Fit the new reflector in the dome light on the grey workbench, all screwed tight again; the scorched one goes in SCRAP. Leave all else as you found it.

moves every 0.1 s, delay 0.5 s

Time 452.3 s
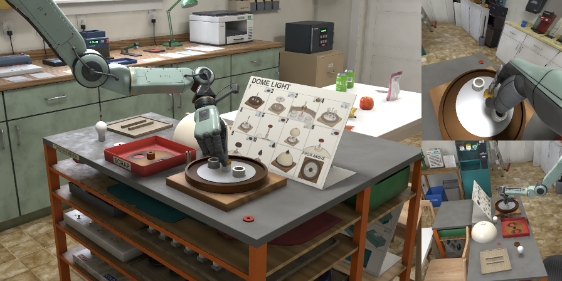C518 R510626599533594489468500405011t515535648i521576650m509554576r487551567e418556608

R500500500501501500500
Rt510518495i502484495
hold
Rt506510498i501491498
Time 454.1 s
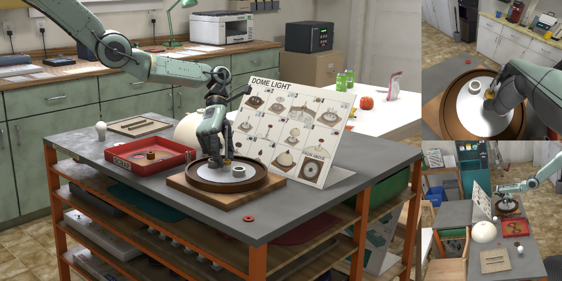C518 R510626599529594482448500415023t519526648i520585650m508552584r487548575e430546611

Rm500500501
hold
R500500500500496500500
R500500499500488500500
R499500498499482500500
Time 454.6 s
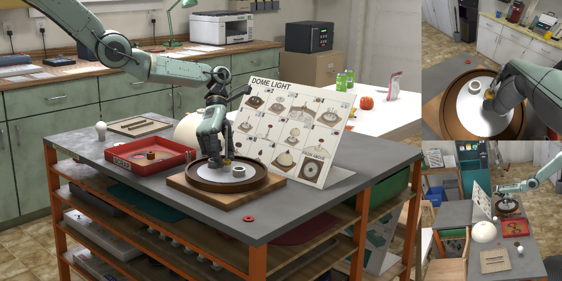C518 R510626599529594482448500415023t519527648i520585650m508552589r487548580e430546611

R498499498500479500500
R499499498500476499500
R499500497500474499500
R500501497500474499500
R500501498500474499500
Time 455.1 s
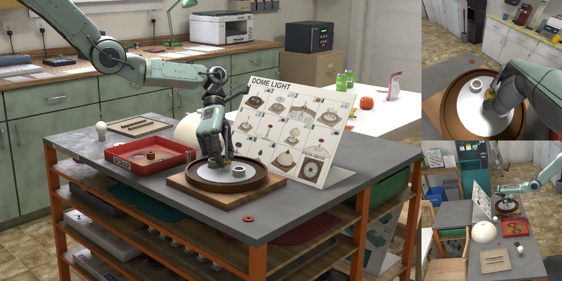C518 R510626599531594487462500407023t519527648i520585650m508552589r487548580e422553609

R500500498500474499500
R500500497500474499500
R501500498500474499500
R501500498500474499500
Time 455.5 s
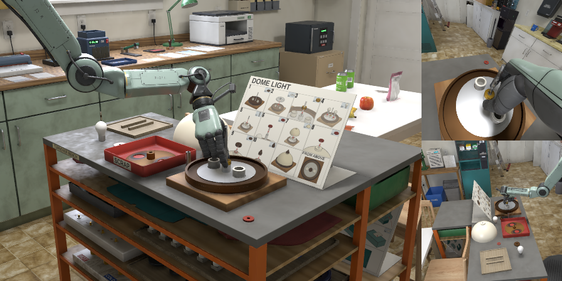C518 R510626599534594500500500400023t520527648i520585650m508552589r487548580e406564602

R501500498500474500500i500499500
R501500498500482500500t500504500i501495500
R500501499501493499500t500507500i501492500
Rt500510500i501489500
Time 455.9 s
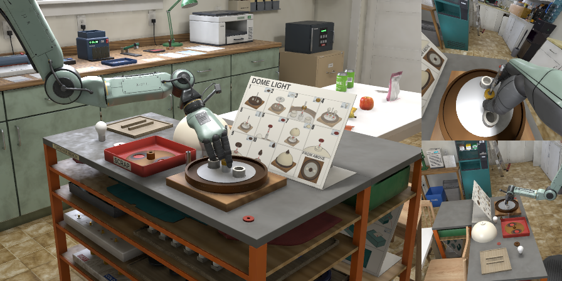C518 R510626599530594515544500410023t520527648i520585650m508552589r487548580e394569596

Rt500509500i501494500
Rt500499500i500498500
Rt501506498i501492497m500500499r500500498
Rt501513496i502485495m500500496r500500496
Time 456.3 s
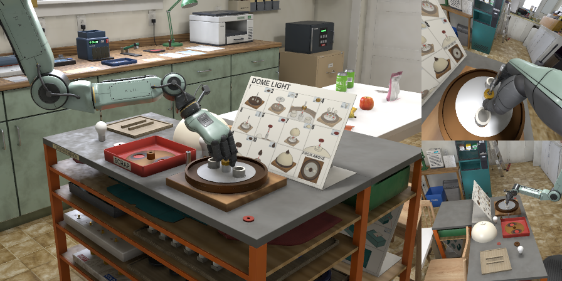C518 R510626598526594521562500422018t520530648i520581650m508552589r487548580e388571592

Rt502518495i503481494
R500500501500508500500m500500496r500500496
R499500502500519500500t502518495m500500496r500500497
R499500502500525500500m500500496r500500497
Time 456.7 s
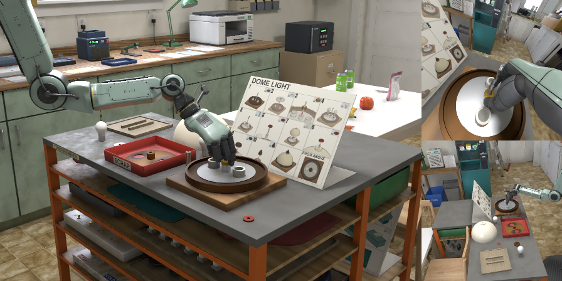C518 R510626598527594521562500422013t520533649i521577650m508552589r487548579e388571592

R499500502499527500500i502481494m500500496r500501497
R499500502499527501500t507518495m500500496r500501497
R500500502500526501500
R501500502500526501500i503482494m500500496r500501497
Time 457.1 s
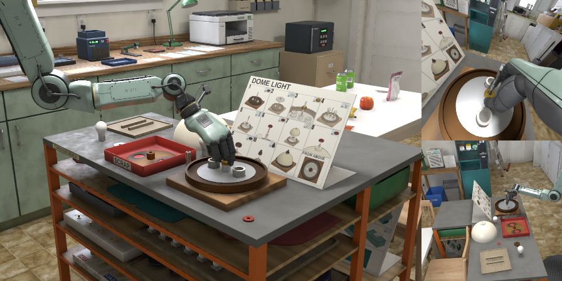C518 R510626599531594516547500411011t517535648i521576650m508552583r487549574e391570594

R501500502500527501500
R501500503500527500500t510517495m500501498r500501497
R503500503500527500500
R504500502500525501500
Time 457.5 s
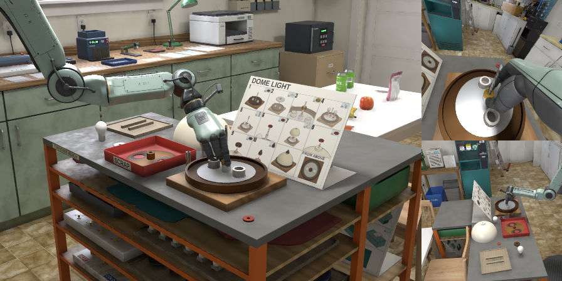C518 R510626599534594503508500400010t514535648i521576650m508552579r487550571e401566600

R505500501500522501500t512516496m500501499r500501500
R505499501500519500500
R505499499500511500500t514514497
R505499498501504500500
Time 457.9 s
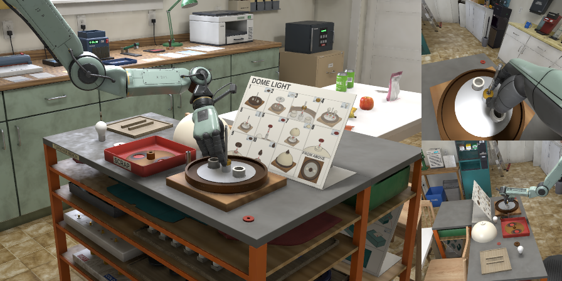C518 R509626599533594489468500405008t513537647i521575650m508553577r487551568e416558607

hold
Rt515514497i502484495
R501501499500500500500
hold
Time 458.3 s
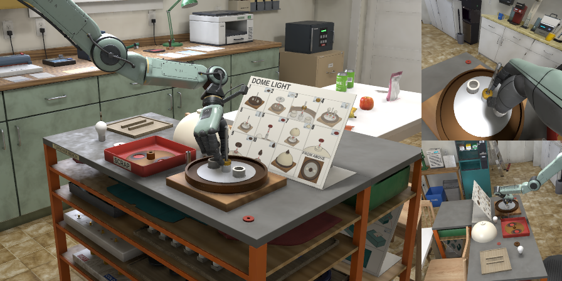C518 R509626600529594481449499414006t513539646i521574649m508554576r487552568e428547611

hold
hold
hold
Rt511513496i502489496
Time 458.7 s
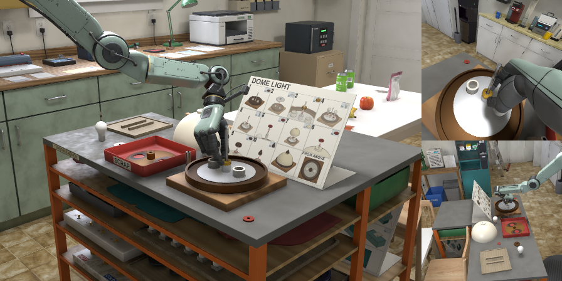C518 R508626600529594482448499415006t515539647i521573649m508554575r487552568e428548611

Rt505506499i501495499
Rt499500500i500501500
Rt500499500
Rt501499500
Rt503499500i500500499
Rt504499500i500501500
Rt505494500i499506500m500499502r500499502
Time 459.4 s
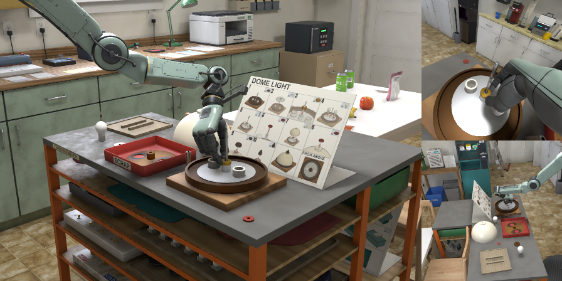C518 R508626600529594481448499415006t516538647i521573649m508554576r487552568e427548611

R502500500t506489501i498512500m500500502r500498506
Rt506488501i498512500m500499508r500499506
Rt502493501i499507500r500499507
Rt500499501i500502501m500500507r500499506
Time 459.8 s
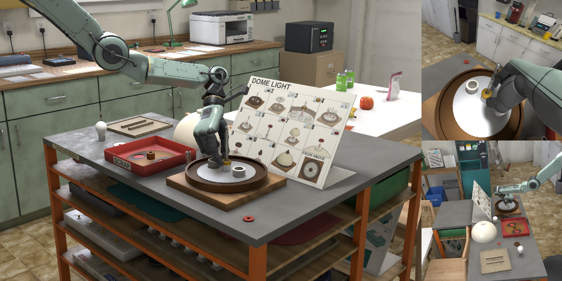C518 R508626600529594482448499415009t514536647i521574649m508554576r487552568e428548611

Rm499500507r500498505
Rt499502500m500500503r500499503
Rm500500503
R500500499m500500502
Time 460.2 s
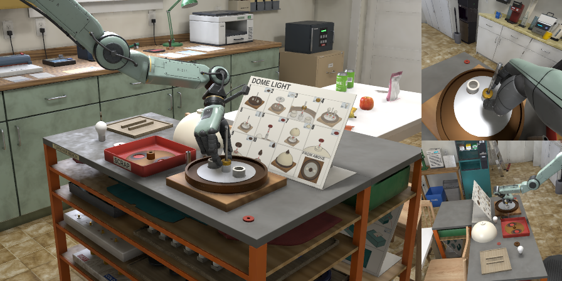C518 R509626600529594482448499415027t521524648i519587649m508553582r487550574e428547611

hold
Rt500499500i500501500
R497491502t500495500i500504500
R492479505t500493500i500506500
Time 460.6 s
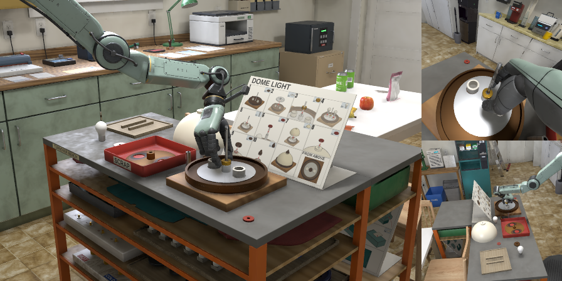C518 R509626600529594482448500415026t520525649i520587650m508553587r487548579e428547611

R486478510500497500500
R480484514499493501500t500497500
R479491516498488502500
R483497514497484502500
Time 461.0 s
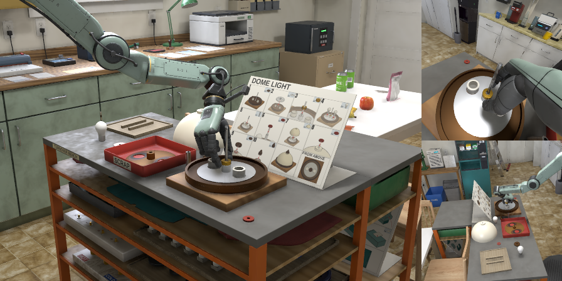C518 R509626600529594482448499415026t520525649i520588650m508553589r487548579e427549611

R487500512497482502500
R488500511498481502500
R487500511498481502500
R487500512497482502500
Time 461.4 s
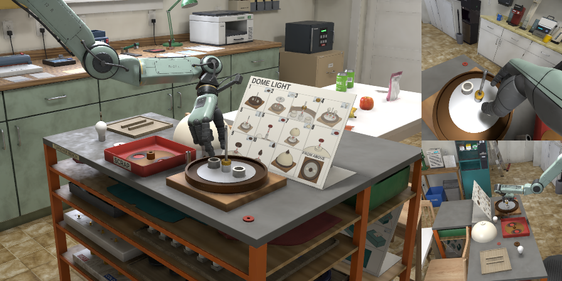C518 R501617606529594484457498410035t520519649i520593650m508553589r487548579e415557610

R487500512497482502500
R487501512498482502500
R488501511498482502500
R488500511497482502500
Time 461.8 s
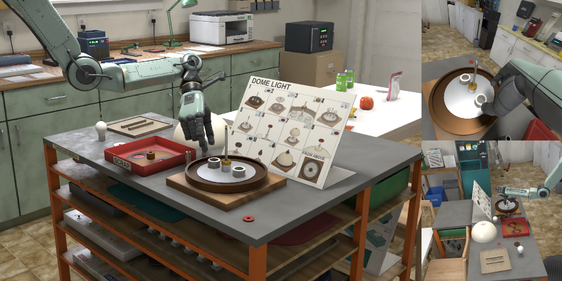C518 R495617611530595489485494401035t520519649i520593650m508553589r487548579e402564608

R487500511497482502500
R487500511498482502500
R488500511498482502500
R488500512498481502500
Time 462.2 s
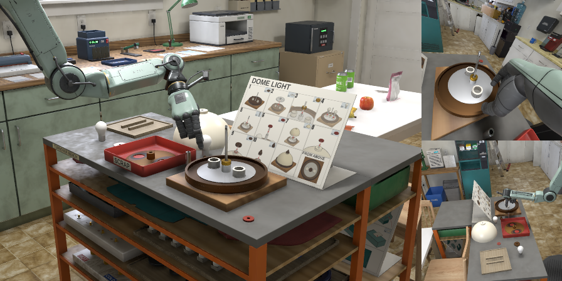C518 R490617616529595493510490401035t520519649i520593650m508553589r487548579e391569605

R488500512498481502500
R488500511498482502500
R488500511498482502500
R488500512499482502500
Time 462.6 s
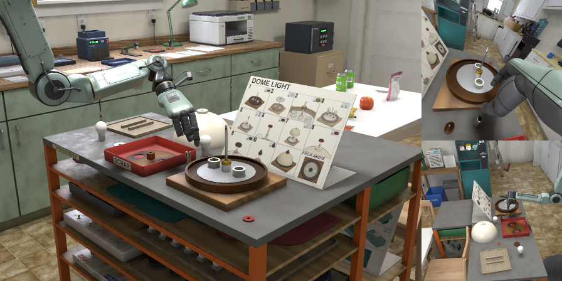C518 R484617621527596497537487408035t520519649i520593650m508553589r487548579e381572600

R488500512499482502500
R488500512498482502500
R488500512498482502500
R488500512498481502500
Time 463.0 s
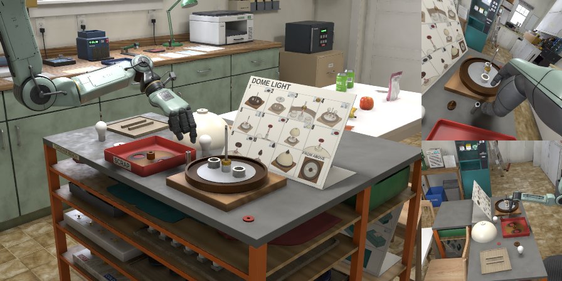C518 R479617627524597501563485423035t520519649i520593650m508553589r487548579e373574595

R489499511498481502500
R488500511498482502500
R488500512498482502500
R488500512498482502500
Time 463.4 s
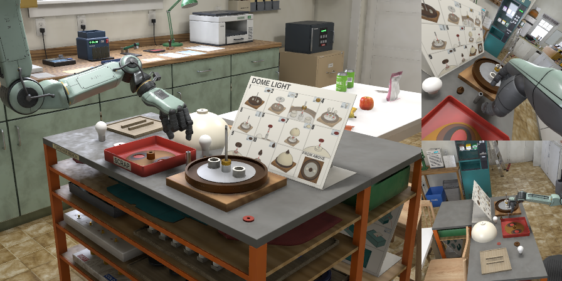C518 R472617633519598504584486447035t520519649i520593650m508553589r487548579e366574590

R488500512498482502500
R488500511498482503500
R489499512499482503500
R489500512499482503500
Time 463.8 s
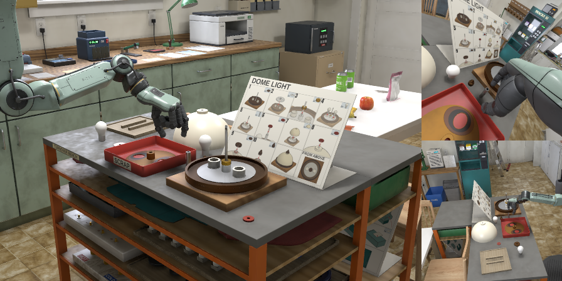C518 R467617638515599505595487471035t520519649i520593650m508553589r487548579e361574586

R488500512498482502500
R488500512498482502500
R488500512498481503500
R488500512498482503500
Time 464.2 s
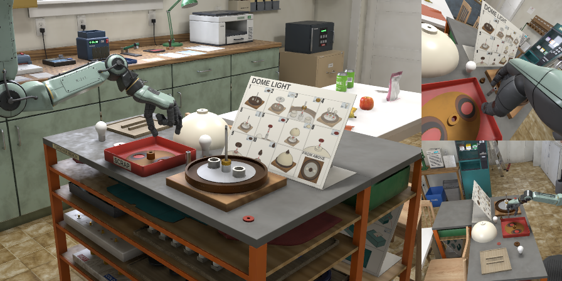C518 R461617644510599505599490503035t520519649i520593650m508553589r487548579e358574584

R488499513498482502500
R488499513498482502500
R488500512499482502500
R488500512499482501500
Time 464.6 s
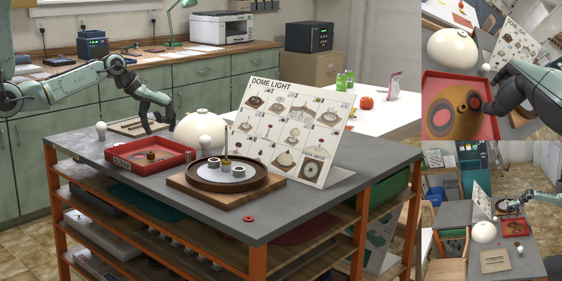C518 R455617649505600503595494531035t520519649i520593650m508553589r487548579e357574583

R486500513500482499500
R485500513501482497500
R484500513502483495500
R484500513503483494500
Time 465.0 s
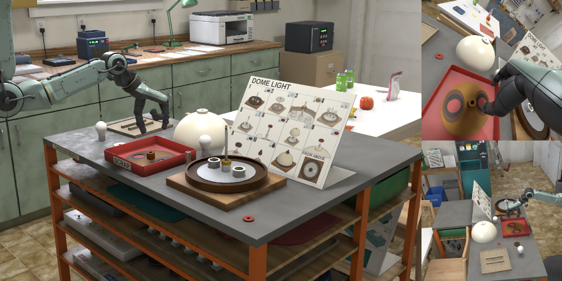C518 R450617654502600501584498554035t520519649i520593650m508553589r487548579e358574584

R485500513503483494500
R485500513502483494500
R485500513502482495500
R485500513503482495500
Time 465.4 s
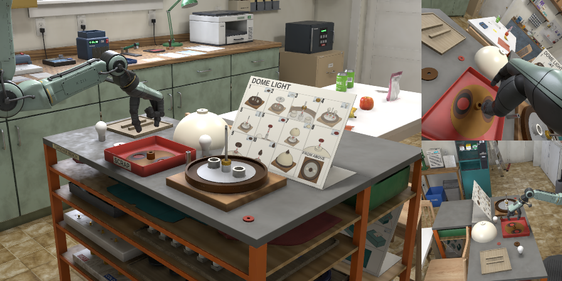C518 R444617660506600501566495575035t520519649i520593650m508553589r487548579e356574582

R485500513503483494500
R484501513502483494500
R485501512502483495500
R485501513502482495500
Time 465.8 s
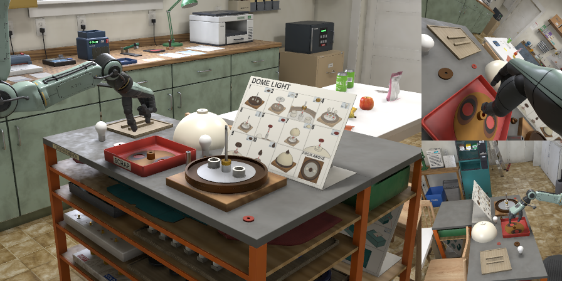C518 R437616666514599507542487590035t520519649i520593650m508553589r487548579e354574580

R485500513502482495500
R486500513502483495500
R486500513503483494500
R485500513503482494500
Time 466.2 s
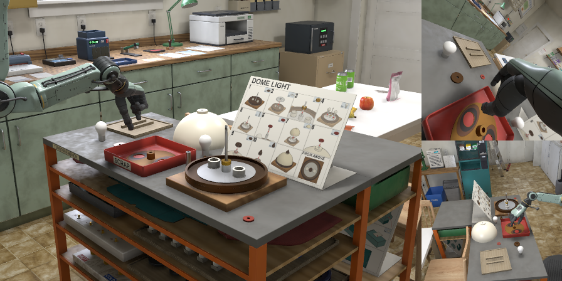C518 R430616673521596516512481597035t520519649i520593650m508553589r487548579e353574579

R485500513502482495500
R486500513502483495500
R486501512502483495500
R486500512502483494500
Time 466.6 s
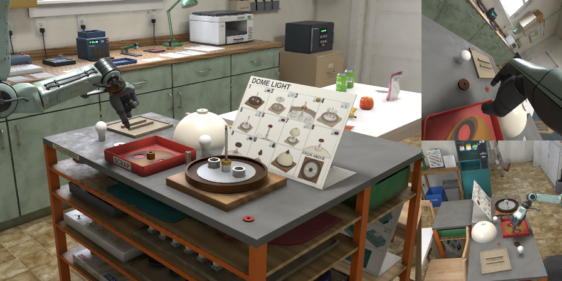C518 R424616679524594524487479597035t520519649i520593650m508553589r487548579e354574580

R486500513502482494500
R486501513502482495500
R487500513502483495500
R486500513502483495500
